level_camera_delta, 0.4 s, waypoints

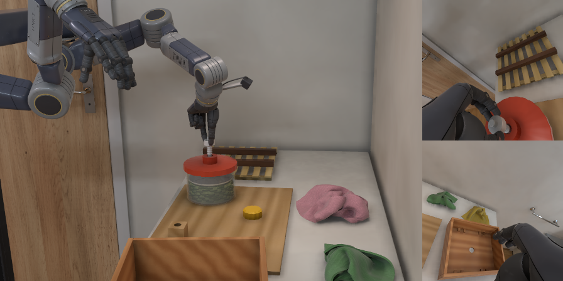R -207 194 1099, 0 100 0, 85 0 -53, 96, tips 15 -12 123, 21 106 124, 4 106 125, -13 107 122, -28 104 102. L -20 454 1561, 0 100 0, 22 0 -98, 22, tips 14 -27 124, 24 -64 126, 6 -65 125, -10 -43 56, -22 -42 51. Base. Camera 639, -1 28 96, 100 3 0

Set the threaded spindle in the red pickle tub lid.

R500500500500500500500 L500511500500500500485t501486496i499508498m500506498r500500500l501501501 B500500500
